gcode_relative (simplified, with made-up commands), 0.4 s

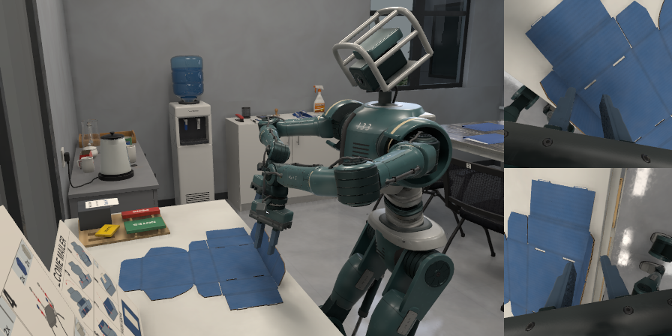R 376 -159 97, 31 -2 -95, -86 -43 -27, 35. L 430 121 100, 20 -3 -98, 62 -77 15, 35. Base. Camera 695 1235 635, -20 -94 -26, -98 21 -2

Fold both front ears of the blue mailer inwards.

T1 G91 G1 X-2.9 Y-9.0 Z-0.9 A2.0 B-2.6 C-10.3 S35.0
T2 G91 G1 X-45.5 Y29.3 Z-3.2 A-6.8 B-6.4 C31.7 S34.6
